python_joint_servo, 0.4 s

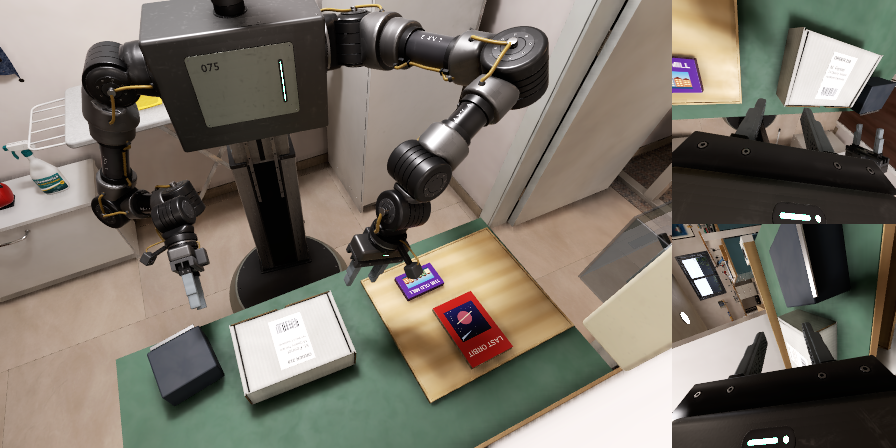R joints -1 26 -52 139 66 -52 -109, 447 -206 989, 90 9 -43, -42 -3 -91, 50. L joints 106 31 -120 109 -45 9 -7, 510 146 1039, 3 -34 -94, 8 -94 34, 50. Torso joints 836. Base. Camera 896 -3 1755, -59 15 -79, 26 96 -2
right.servo_j([-0.023, 0.450, -0.911, 2.424, 1.147, -0.905, -1.902])
right.gripper.move(0.050)
left.servo_j([1.857, 0.546, -2.102, 1.910, -0.788, 0.157, -0.114])
left.gripper.move(0.050)
torso.move(0.836)
base.move(0.000, 0.000, 0.000)

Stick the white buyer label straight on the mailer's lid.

right.servo_j([-0.019, 0.462, -0.905, 2.429, 1.140, -0.915, -1.890])
left.servo_j([1.864, 0.559, -2.107, 1.912, -0.792, 0.166, -0.124])
